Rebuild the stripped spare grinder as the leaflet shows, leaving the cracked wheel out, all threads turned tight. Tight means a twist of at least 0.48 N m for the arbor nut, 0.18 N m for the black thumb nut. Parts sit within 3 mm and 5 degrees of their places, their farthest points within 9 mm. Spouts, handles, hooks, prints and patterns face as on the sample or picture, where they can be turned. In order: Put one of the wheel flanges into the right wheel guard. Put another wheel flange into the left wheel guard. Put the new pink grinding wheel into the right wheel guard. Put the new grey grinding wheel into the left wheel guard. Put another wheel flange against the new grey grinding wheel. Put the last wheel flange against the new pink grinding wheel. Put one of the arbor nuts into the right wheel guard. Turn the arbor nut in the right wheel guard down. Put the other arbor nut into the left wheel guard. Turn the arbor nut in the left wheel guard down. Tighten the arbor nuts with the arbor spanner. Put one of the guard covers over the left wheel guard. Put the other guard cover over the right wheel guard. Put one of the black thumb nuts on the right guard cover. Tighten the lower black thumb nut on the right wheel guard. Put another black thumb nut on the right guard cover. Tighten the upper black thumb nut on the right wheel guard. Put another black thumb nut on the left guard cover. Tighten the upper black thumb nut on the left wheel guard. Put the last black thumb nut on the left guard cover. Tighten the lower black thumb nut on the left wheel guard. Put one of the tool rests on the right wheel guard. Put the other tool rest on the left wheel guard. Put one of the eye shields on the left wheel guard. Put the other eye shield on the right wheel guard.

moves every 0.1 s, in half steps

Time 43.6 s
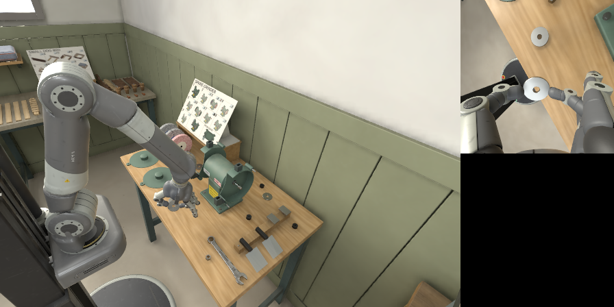C536 R450696420476595518597523506043t500464658i530602674m500530660r470595676e411554378

R508478489498534513500
R510478490498534513500
R511480491497534515500
R513480492497534515500
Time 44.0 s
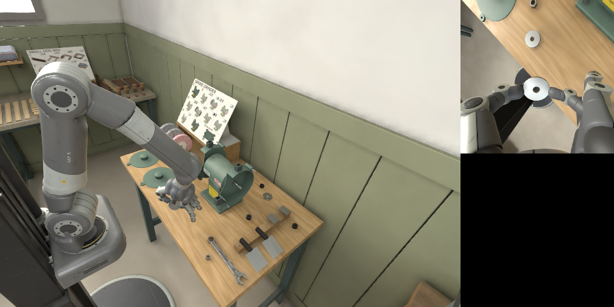C536 R452691418472593523592533480043t500464658i530602674m500530660r470595676e410554376

R512480494497534515500
R513480495497534515500
R513480495497534518500
R515480496497532518500
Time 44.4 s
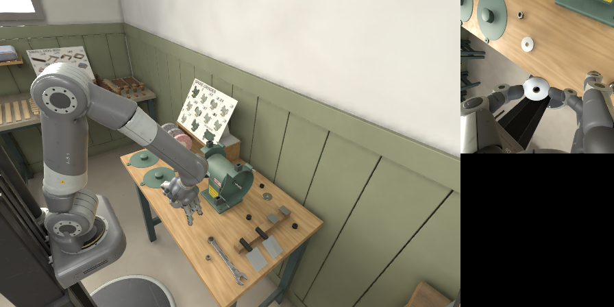C536 R454687417468591528581541459043t500464658i530602674m500530660r470595676e411554375

R515480496496532517500
R515482496496532517500
R517482497497532518500
R518482498496534519500
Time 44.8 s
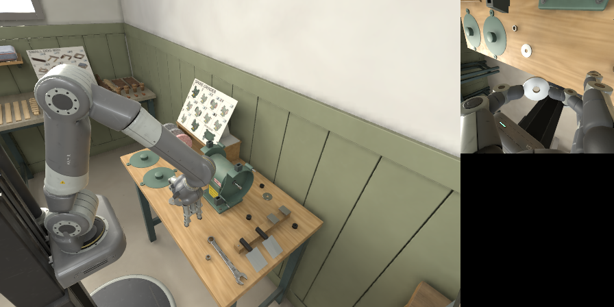C536 R458682416464586535560550437043t500464658i530602674m500530660r470595676e413555375

R517480500496532519500
R518482498496532519500
R521484498496532519500
R521484498497530522500
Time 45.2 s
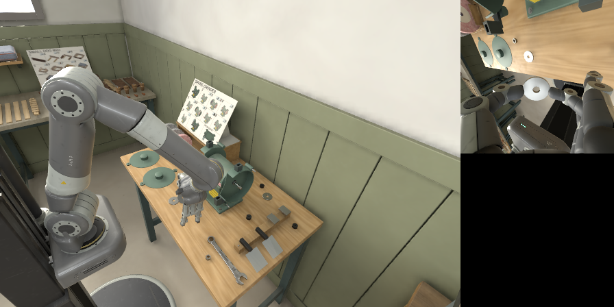C536 R462678416461582542533555423043t500464658i530602674m500530660r470595676e417556375

R523486499497530522500
R524488497495530521500
R524488497497528522500
R527488497497528522500
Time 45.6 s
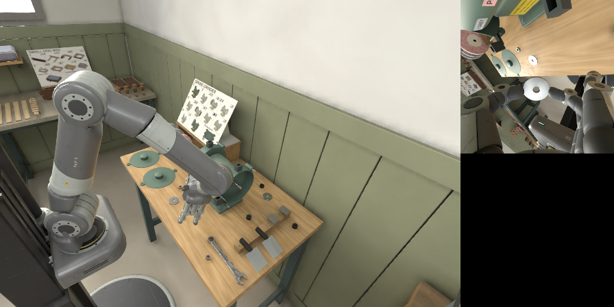C536 R467675416458577549506556417043t500464658i530602674m500530660r470595676e422558375

R530492496495530524500
R528492498497528525500
R528494498497528525500
R531496497496528527500
